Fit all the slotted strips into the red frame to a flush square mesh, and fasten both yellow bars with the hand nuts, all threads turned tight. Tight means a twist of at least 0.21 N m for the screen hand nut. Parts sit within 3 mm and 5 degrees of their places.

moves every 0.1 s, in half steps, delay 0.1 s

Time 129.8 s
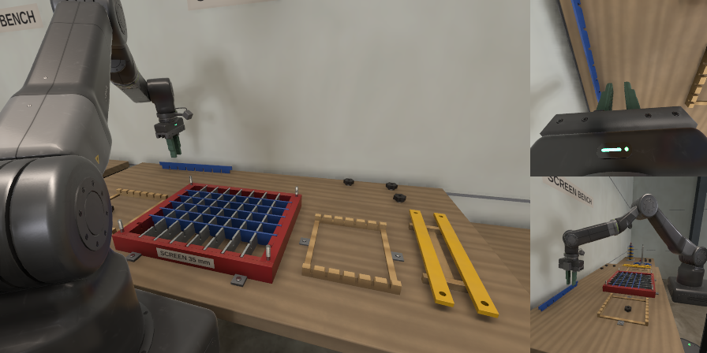C521 R411567483503599510474510404020e415481392

R479536569
R490536539
R497530516
R501514502
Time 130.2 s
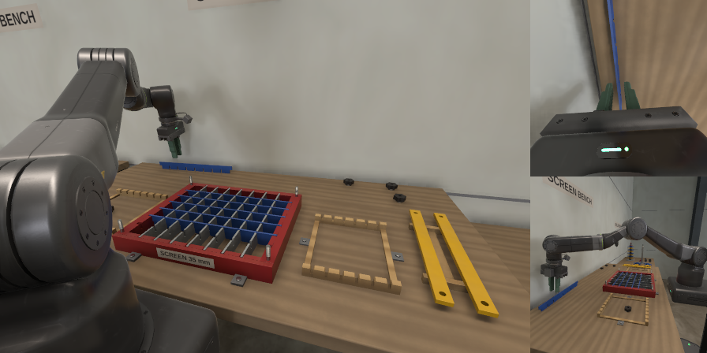C521 R407574496503599511474511404020e413499399

hold
hold
R501498496
hold
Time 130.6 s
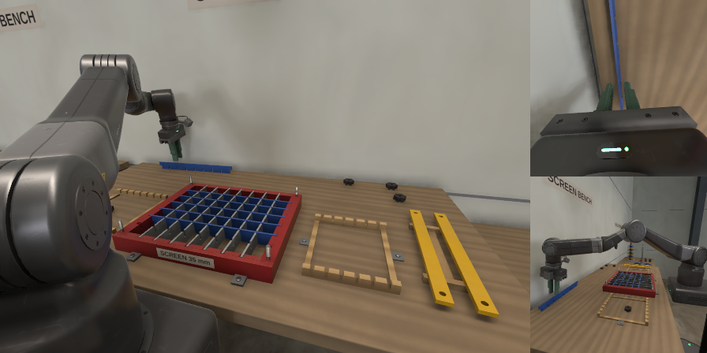C521 R407576496503599511474511404020e413499399

R505500497
R514508496
R518518495
R513530498502500501500
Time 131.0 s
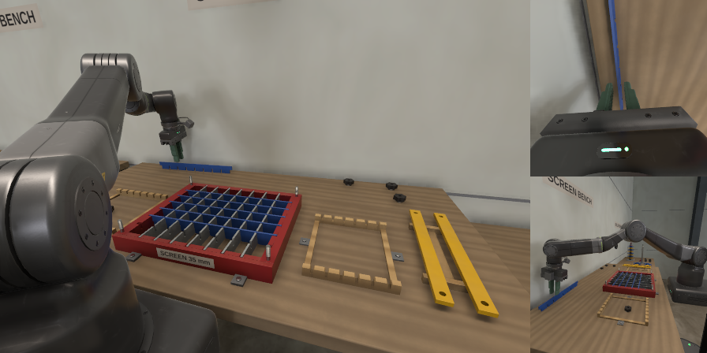C521 R409578496503599511474512404020e414498399

R506536500
R504530501
R502518501
R502508499
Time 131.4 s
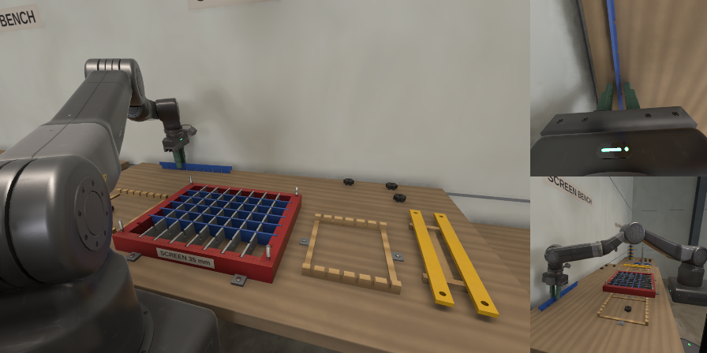C521 R410585497503599512474512404020e414502400

hold
hold
R501496498500500500480
hold
hold
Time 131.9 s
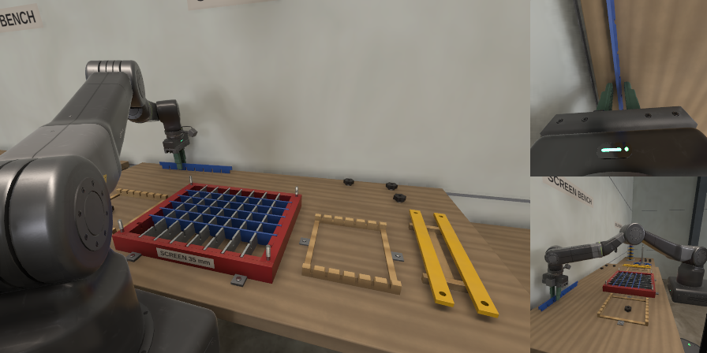C521 R410585497503599512474512404019e414502400

R501498496
hold
hold
hold
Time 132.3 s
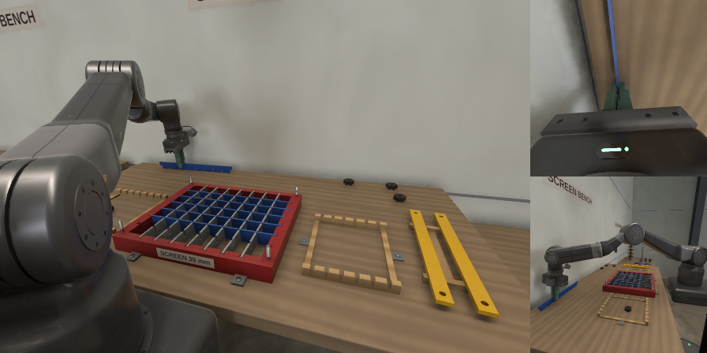C521 R410585497503599512474512404004e414502400

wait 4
R503496497
hold
hold
R501496496
hold
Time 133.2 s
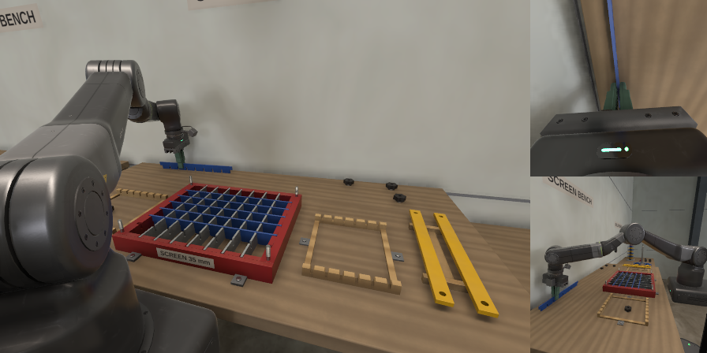C521 R410585496503599512474512404004e414502400

R501484496
R501468498
R501440496
R502420494
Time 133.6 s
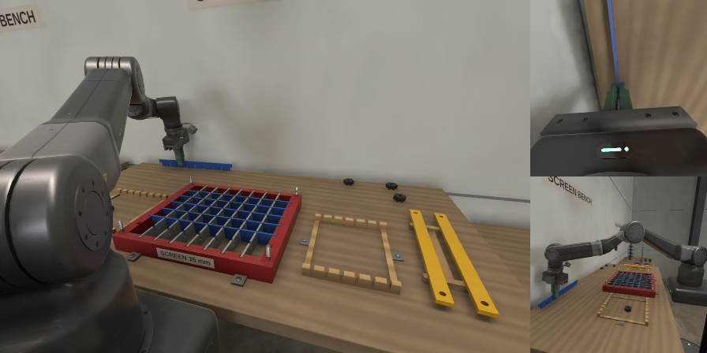C521 R410579496502599512474512404004e414498399

R506412479
R513422458
R522444425498500499500
R530468398496500501500
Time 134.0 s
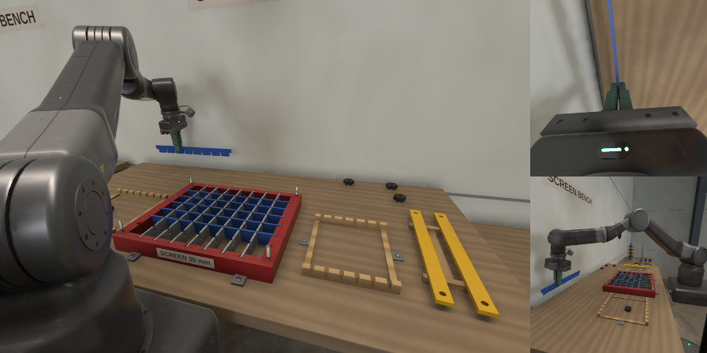C521 R412564488502599512474512404004e417480392

R536484379496502501500
R538492372496502501500
R537496367
R538498365496500501500
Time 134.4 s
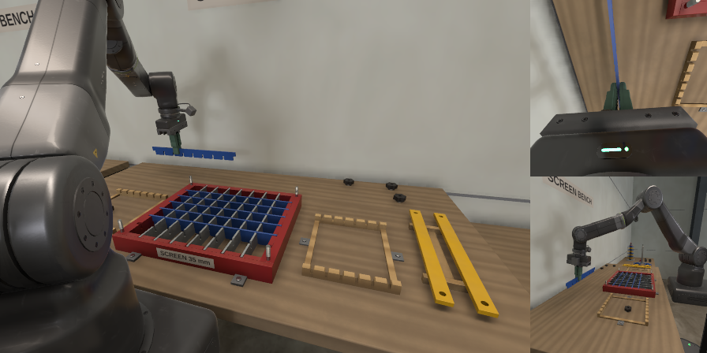C521 R420562462501600510473510404004e422457376

R538496365496502501500
R537496367494502500500
R537498367494502500500
R539498368
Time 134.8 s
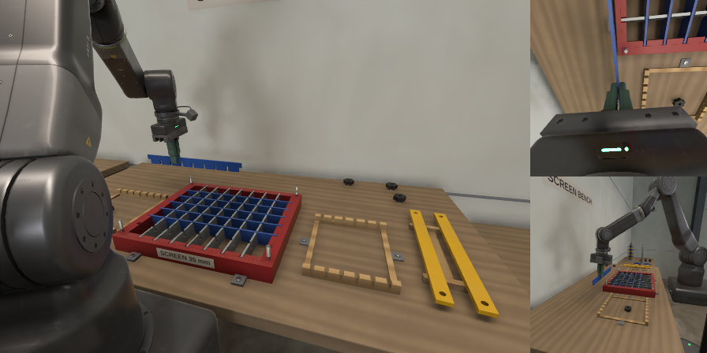C521 R427562433499600507472506404004e426442359

R539496368496500501500
R537496367496500501500
R537498367496502501500
R537498367496502501500
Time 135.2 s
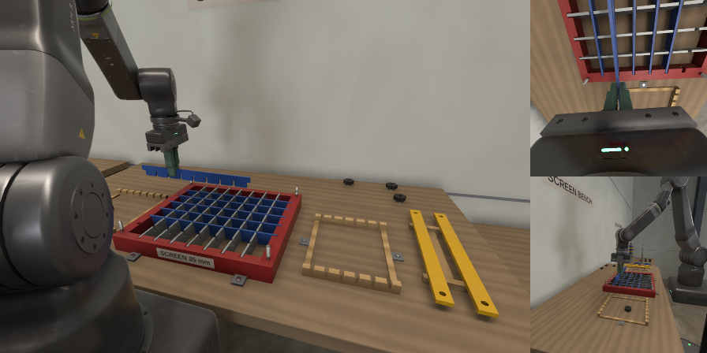C521 R435562405498600505471504404004e431432343

R539496368496502501500
R537498369496502501500
R532506384496500501500
R529516404496500501500
